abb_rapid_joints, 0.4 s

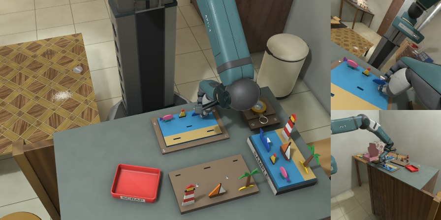R joints 1 68 59 95 -168, 561 -27 965, -9 -13 -99, -98 18 7, 6, tips 15 31 125, 16 61 126, 7 44 69. Torso joints 771. Base. Camera 1121 -341 1717, -60 22 -77, 34 94 0
MoveAbsJ [0.6,68.4,58.7,94.5,-167.8], vmax, fine, tool0;
g_MoveTo 6.4;
Set_thumb [15.2,31.0,124.6];
Set_index [15.8,61.1,125.7];
Set_middle [6.6,43.8,68.9];
Set_torso [771.5];
Set_base [0.0,0.0,0.0];

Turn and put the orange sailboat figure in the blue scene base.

MoveAbsJ [0.6,65.8,60.0,95.1,-166.6], vmax, fine, tool0;
g_MoveTo 5.8;
Set_thumb [15.4,32.0,124.5];
Set_index [15.6,62.0,125.8];
Set_middle [6.6,43.7,71.3];
Set_base [0.1,0.0,0.0];
